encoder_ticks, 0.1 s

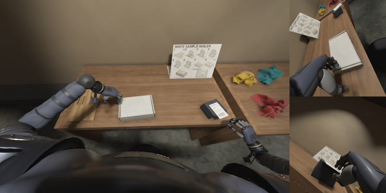R joints 17 60 -89 35 60 93 30, 396 -529 79, 76 41 -50, 45 24 86, 18, tips 15 31 124, 21 64 125, 4 64 125, -13 64 122, -28 66 110. L joints 11 56 -23 117 67 -75 -26, 406 268 155, -11 18 -98, -49 85 21, 62, tips 15 -8 124, 21 -85 125, 4 -86 125, -13 -86 122, -28 -88 109. Torso joints 824. Base. Head 8 57. Camera 118 10 721, 53 8 -84, 14 -99 0
2246,2726,1031,2448,2733,3106,2388,18,15,31,124,21,64,125,4,64,125,-13,64,122,-28,66,110,2179,2680,1786,3377,2807,1195,1755,62,15,-8,124,21,-85,125,4,-86,125,-13,-86,122,-28,-88,109,824,0,0,2048,2140,2700

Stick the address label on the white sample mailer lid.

2249,2727,1031,2454,2732,3100,2386,18,15,30,124,21,64,125,4,64,125,-13,64,122,-28,66,110,2178,2680,1786,3377,2807,1195,1755,63,15,-8,124,21,-86,126,4,-86,125,-13,-86,122,-28,-88,109,824,0,0,2048,2140,2700
